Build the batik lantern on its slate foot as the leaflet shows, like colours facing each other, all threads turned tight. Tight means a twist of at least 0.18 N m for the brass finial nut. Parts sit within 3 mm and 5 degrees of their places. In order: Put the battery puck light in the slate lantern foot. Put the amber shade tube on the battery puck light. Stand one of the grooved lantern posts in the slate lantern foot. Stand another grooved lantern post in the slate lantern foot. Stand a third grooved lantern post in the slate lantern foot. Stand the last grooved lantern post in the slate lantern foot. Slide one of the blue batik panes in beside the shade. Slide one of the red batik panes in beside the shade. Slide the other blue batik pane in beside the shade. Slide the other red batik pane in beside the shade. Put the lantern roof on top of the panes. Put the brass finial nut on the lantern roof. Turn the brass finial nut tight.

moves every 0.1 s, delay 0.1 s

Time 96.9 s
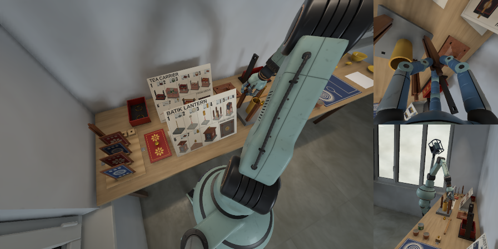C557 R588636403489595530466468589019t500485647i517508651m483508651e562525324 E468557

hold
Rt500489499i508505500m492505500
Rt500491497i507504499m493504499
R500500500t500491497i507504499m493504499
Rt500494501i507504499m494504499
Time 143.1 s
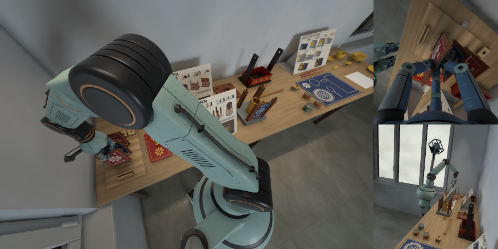C557 R406634303502600494463506593002t500489646i506505645m494505646e476527289 E468557

R499488500
hold
hold
hold
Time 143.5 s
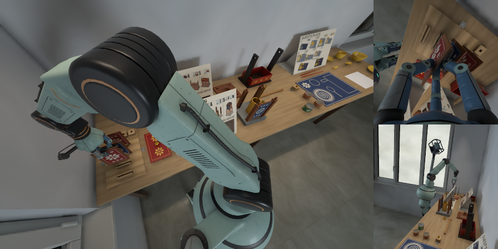C557 R406631303502600494463506593002t500489646i506505645m494505646e478526289 E468557

R501490501i495492495m506490494
R502478501
R503466502500500501500
R505458504501500502500
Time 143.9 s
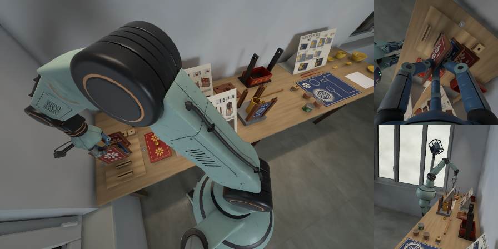C557 R407625303502600494463506593002t500489647i506504645m494504645e479524288 E468557

R510449508501501503500
R515443513502503504500
R522443518503504506500t500511494i496493496m506491495
R528446522504505507500
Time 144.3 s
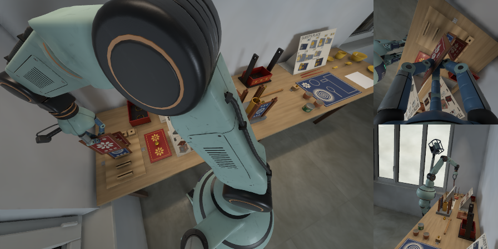C557 R413599309494600498466500594002t500489647i507504645m494504645e496513286 E468557

R534452526505506507500
R538457529505508508500
R542464531506509508500
R546468533506511507500
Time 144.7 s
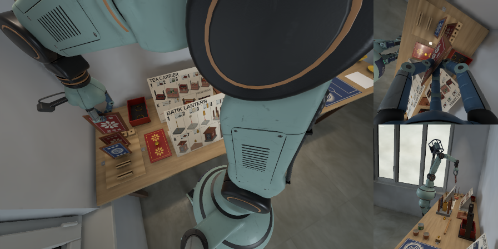C557 R426582319483598505475491596002t500489646i507504645m494504645e511506283 E468557

R548474533505512505500i497493497m505491495
R549479533505513504500
R550483534504514502500
R552486534502515500500
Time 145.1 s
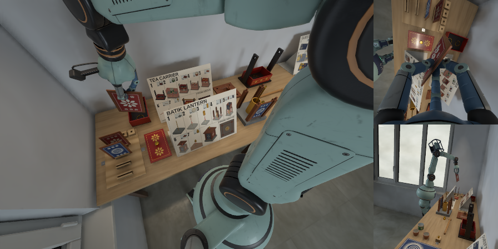C557 R450571336477596517497482598002t500488646i507504645m494504645e533501274 E468557

R553489534500516499500
R555492533499517498500
R555495532498517497500
R554497531498517496500
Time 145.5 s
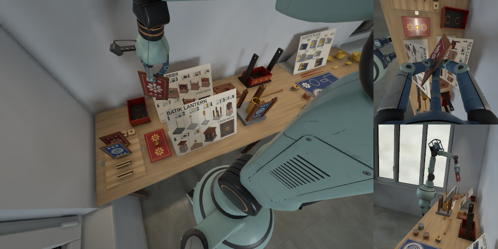C557 R473567350482596520520484597002t500488647i507504645m494504645e536501269 E468557

R555498530498518497500
R557500529499518498500
R559501528500518498500
R558503527502518499500
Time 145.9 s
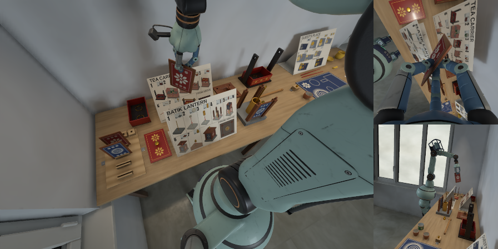C557 R498567362490597521544485588002t500488647i507504645m494504645e535501269 E468557

R558504525503518500500t500512494i498492497m504491496
R560504524504518500500
R559505523503517499500
R560506523502517499500
